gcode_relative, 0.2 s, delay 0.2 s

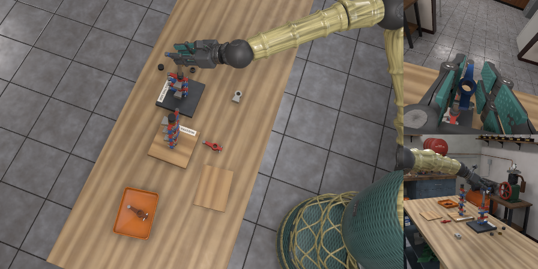R 969 -218 304, 87 -1 -50, -1 -100 0, 26. Camera 689 436 1364, 9 -36 -93, -94 -35 4

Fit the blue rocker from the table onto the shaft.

G91 G1 X-0.2 Y-0.6 Z-15.9 A0.0 B0.0 C0.0 S0.0
